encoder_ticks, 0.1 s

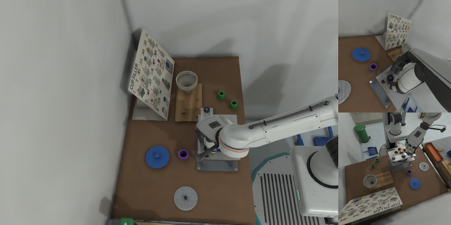R joints -12 2 108 -61 78 69, 575 -16 214, -1 1 -100, 44 -90 -1, 36, tips 16 36 177, 33 94 178, 9 93 178, -14 57 94, -31 55 85. Torso joints 376. Base. Camera 596 445 1173, 13 -53 -84, -99 -8 -10
1913,2067,3279,1352,2934,2834,36,16,36,177,33,94,178,9,93,178,-14,57,94,-31,55,85,376,0,0,2048

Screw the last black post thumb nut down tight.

1904,2115,3226,1346,2945,2836,32,22,40,177,33,94,178,9,93,178,-14,57,94,-30,55,85,376,0,0,2048
